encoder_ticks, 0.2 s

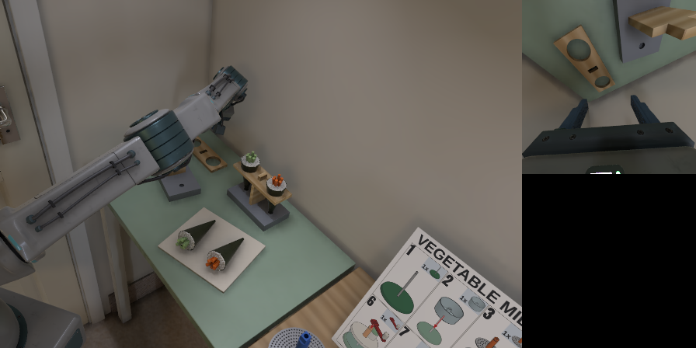R joints 34 73 51 47 -20 61 -42, 796 -99 111, 29 44 -85, -58 79 21, 78. Torso joints 516. Base. Camera -149 -454 820, 75 12 -66, 27 -95 13
2431,2875,2633,2578,1816,2737,1567,78,516,0,0,2048

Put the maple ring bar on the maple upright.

2386,2917,2623,2508,1761,2765,1408,78,516,0,0,2048
